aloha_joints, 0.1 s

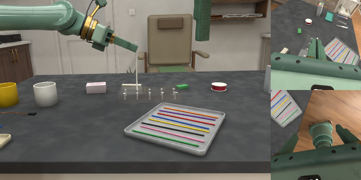R joints 126 12 -96 92 -102 107 -136, 470 -1 224, 0 0 -100, 0 -100 0, 110. L joints 50 81 -41 100 118 -31 -23, 606 401 171, 79 -45 -42, -50 -87 -1, 4. Torso joints 233. Camera 201 -134 238, 58 76 -29, 79 -61 -3
[0.877, 1.415, -0.710, 1.754, 2.066, -0.546, -0.409, 0.03, 2.195, 0.208, -1.674, 1.605, -1.775, 1.874, -2.368, 1.00, 0.233]

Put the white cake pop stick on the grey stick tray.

[0.900, 1.421, -0.701, 1.760, 2.062, -0.576, -0.372, 0.00, 2.194, 0.207, -1.674, 1.604, -1.775, 1.874, -2.368, 1.00, 0.233]
